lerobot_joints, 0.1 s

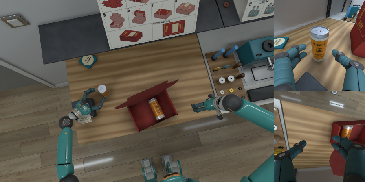R joints 122 85 -92 110 109 -72 -55, 495 -236 192, 13 18 -97, -25 96 14, 70, tips 0 -44 146, 12 43 147, -12 43 147. L joints 57 67 -34 68 -42 47 -167, 664 311 92, 55 -74 -38, -81 -59 -1, 68, tips 0 42 145, 12 -43 147, -12 -43 147. Torso joints 424. Base. Camera 449 119 1193, 18 -3 -98, -20 -98 0
{"right_j1.pos": 122.0, "right_j2.pos": 84.9, "right_j3.pos": -92.0, "right_j4.pos": 110.5, "right_j5.pos": 108.7, "right_j6.pos": -71.7, "right_j7.pos": -55.0, "right_grip.pos": 56, "right_thumb_x.pos": 0.0, "right_thumb_y.pos": -44.3, "right_thumb_z.pos": 145.6, "right_index_x.pos": 11.5, "right_index_y.pos": 43.0, "right_index_z.pos": 146.5, "right_middle_x.pos": -11.5, "right_middle_y.pos": 42.7, "right_middle_z.pos": 146.7, "left_j1.pos": 56.7, "left_j2.pos": 67.2, "left_j3.pos": -34.4, "left_j4.pos": 67.8, "left_j5.pos": -41.8, "left_j6.pos": 47.4, "left_j7.pos": -167.0, "left_grip.pos": 54, "left_thumb_x.pos": 0.0, "left_thumb_y.pos": 42.5, "left_thumb_z.pos": 145.4, "left_index_x.pos": 11.5, "left_index_y.pos": -42.7, "left_index_z.pos": 146.7, "left_middle_x.pos": -11.5, "left_middle_y.pos": -42.5, "left_middle_z.pos": 146.9, "t1.pos": 423.9, "forward.pos": 0.0, "left.pos": 0.0, "turn_left.pos": 0.0}

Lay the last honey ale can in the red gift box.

{"right_j1.pos": 122.0, "right_j2.pos": 84.9, "right_j3.pos": -92.0, "right_j4.pos": 110.4, "right_j5.pos": 108.7, "right_j6.pos": -71.6, "right_j7.pos": -55.0, "right_grip.pos": 56, "right_thumb_x.pos": 0.0, "right_thumb_y.pos": -44.1, "right_thumb_z.pos": 145.6, "right_index_x.pos": 11.5, "right_index_y.pos": 43.5, "right_index_z.pos": 146.7, "right_middle_x.pos": -11.5, "right_middle_y.pos": 43.1, "right_middle_z.pos": 146.7, "left_j1.pos": 59.0, "left_j2.pos": 63.9, "left_j3.pos": -36.1, "left_j4.pos": 65.5, "left_j5.pos": -43.7, "left_j6.pos": 46.1, "left_j7.pos": -166.8, "left_grip.pos": 55, "left_thumb_x.pos": 0.0, "left_thumb_y.pos": 44.3, "left_thumb_z.pos": 145.4, "left_index_x.pos": 11.5, "left_index_y.pos": -42.5, "left_index_z.pos": 146.7, "left_middle_x.pos": -11.5, "left_middle_y.pos": -42.1, "left_middle_z.pos": 146.9, "t1.pos": 424.0, "forward.pos": -0.1, "left.pos": 0.0, "turn_left.pos": 0.0}
